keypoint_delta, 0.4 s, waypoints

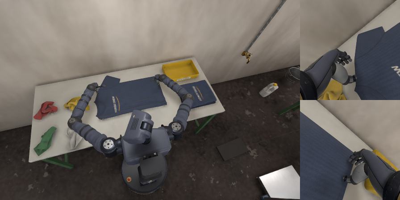R 134 1330 987, 0 100 0, -28 0 96, 50, tips 15 14 125, 21 79 125, 4 79 125, -13 80 122, -28 81 109. L -443 1271 822, 0 100 0, 28 0 -96, 50, tips 14 -14 124, 21 -79 125, 4 -79 126, -13 -80 122, -28 -82 109. Base. Camera 2170, 4 87 50, 100 -5 0

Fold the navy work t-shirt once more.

R500522500502500495499500504t500500500i500500500m500500500r500500500l500500500 L502583499498501497496500506t500500500i500500500m500500500r500500500l500501500 B500500500
